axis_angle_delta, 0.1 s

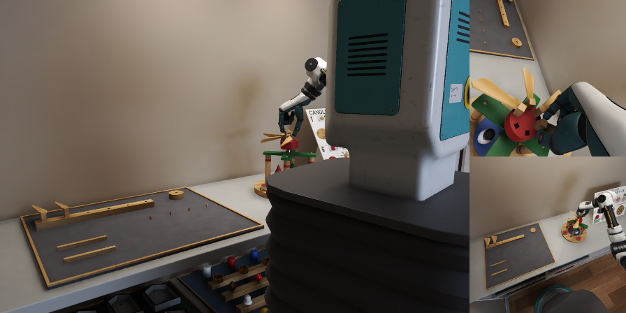R 543 -461 1026, 5 -3 -100, 81 58 3, 8, tips 15 30 125, 15 63 126, 7 44 68, -10 41 61, -22 40 56. Base. Camera -253 576 1205, 70 -68 -20, -70 -72 0

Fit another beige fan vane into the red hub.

position: 0.2 0.2 0.0; rotation: 0.01 0.01 1.00 8.0; gripper: 0.9; thumb: 0.0 0.0 0.0; index: -0.1 0.0 0.0; middle: 0.0 0.0 0.1; ring: 0.0 0.1 0.1; little: 0.0 0.0 0.0
